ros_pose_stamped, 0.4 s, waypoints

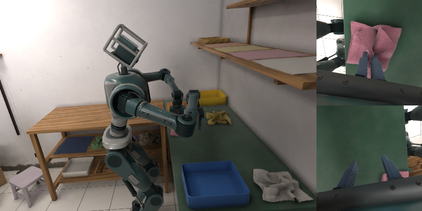R 411 -111 148, -1 0 -100, -99 13 1, 56. L 354 127 82, 1 0 -100, 99 -16 1, 8. Base. Camera 155 -1166 723, 4 93 -36, 99 -8 -7
right_pose: {position: {x: 0.4109, y: -0.1114, z: 0.1482}, orientation: {x: 0.658, y: -0.753, z: -0.003, w: 0.002}}
right_gripper: {position: 0.0558}
left_pose: {position: {x: 0.3537, y: 0.1272, z: 0.0821}, orientation: {x: 0.761, y: 0.648, z: 0.003, w: 0.003}}
left_gripper: {position: 0.0085}
base: {forward: 0.0000, left: 0.0000, turn_left: 0.000}

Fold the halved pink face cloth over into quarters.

right_pose: {position: {x: 0.4110, y: -0.1115, z: 0.1482}, orientation: {x: 0.658, y: -0.753, z: -0.003, w: 0.002}}
left_pose: {position: {x: 0.3431, y: 0.1288, z: 0.0747}, orientation: {x: 0.761, y: 0.648, z: 0.003, w: 0.003}}
left_gripper: {position: 0.0049}
base: {forward: 0.0001, left: 0.0000, turn_left: 0.000}
